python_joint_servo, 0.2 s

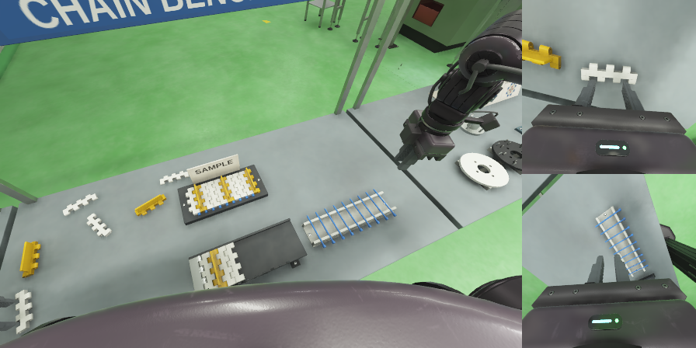R joints 145 69 -145 108 -83 16 41, 422 -398 248, -1 -1 -100, -99 17 0, 19. L joints 86 111 -119 86 -57 4 6, 182 643 31, 0 0 -100, -86 -51 0, 50. Torso joints 811. Base. Camera 125 -5 671, 56 -5 -82, -8 -100 0
right.servo_j([2.530, 1.196, -2.539, 1.877, -1.440, 0.274, 0.712])
right.gripper.move(0.019)
left.servo_j([1.501, 1.939, -2.081, 1.497, -1.000, 0.063, 0.103])
left.gripper.move(0.050)
torso.move(0.811)
base.move(0.000, 0.000, 0.000)

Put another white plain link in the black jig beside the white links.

left.servo_j([1.500, 1.913, -2.133, 1.478, -0.946, 0.076, 0.115])
